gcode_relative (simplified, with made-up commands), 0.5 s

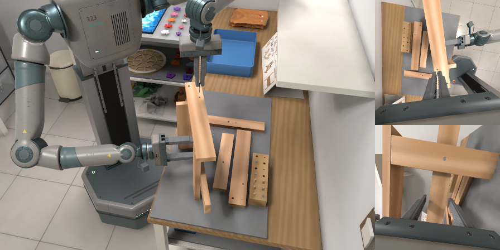R 573 101 930, 46 89 0, 0 0 -100, 72. L 484 164 1144, 0 1 -100, -45 -89 -1, 6. Base. Camera 1206 -343 1818, -60 38 -71, 54 84 -1

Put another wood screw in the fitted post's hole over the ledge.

T1 G91 G1 X0.6 Y1.1 Z0.3
T2 G91 G1 X-0.3 Y0.0 Z0.2 A0.0 B0.0 C0.0 S0.0
